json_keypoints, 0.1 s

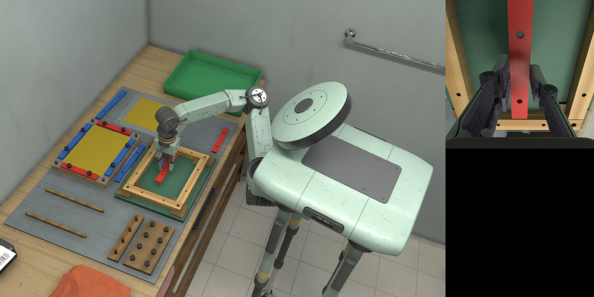R 620 29 93, 0 0 -100, -98 -19 0, 23. Base. Camera -70 1006 1457, 29 -63 -72, -85 -51 10
{"arm": {"points": [620.0, 29.2, 212.8, 641.0, 32.6, 92.7, 598.7, 24.6, 92.8]}, "base": [0.0, 0.0, 0.000]}

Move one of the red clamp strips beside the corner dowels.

{"arm": {"points": [621.1, 90.7, 212.8, 636.9, 93.7, 92.8, 605.2, 87.6, 92.9]}}
